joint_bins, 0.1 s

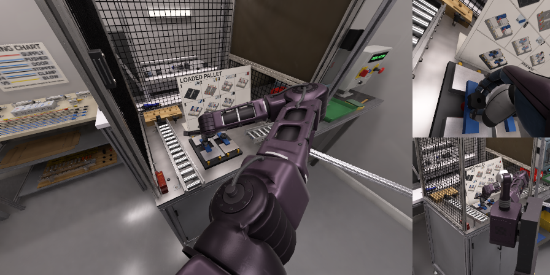R joints 52 105 -73 129 45 -71 101, 319 -466 64, 0 0 -100, 49 -87 0, 27, tips 10 20 104, 20 59 105, 5 59 105, -8 36 47, -18 35 42. Torso joints 689. Base. Head -60 43. Camera 90 -76 515, 36 -63 -68, -87 -50 0

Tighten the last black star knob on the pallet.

128 128 128 128 128 128 128 39 124 115 137 129 134 131 128 136 132 128 128 128 128 128 128 128 128 128 128 128 128
